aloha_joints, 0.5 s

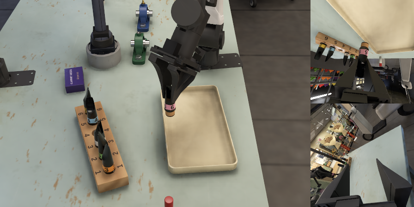R joints -67 -11 155 57 16 107, 278 -365 122, 85 47 -25, 24 -76 -61, 75. L joints 24 -23 134 29 76 -16, 310 155 102, 47 -47 -75, 71 71 0, 22. Camera 972 61 681, -74 7 -67, 11 99 -2
[0.427, -0.409, 2.347, 0.511, 1.334, -0.273, 0.29, -1.169, -0.186, 2.704, 1.000, 0.273, 1.862, 1.00]

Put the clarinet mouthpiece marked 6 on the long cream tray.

[0.175, -0.570, 2.529, 0.497, 1.318, -0.289, 0.22, -1.169, -0.186, 2.704, 1.000, 0.273, 1.862, 1.00]
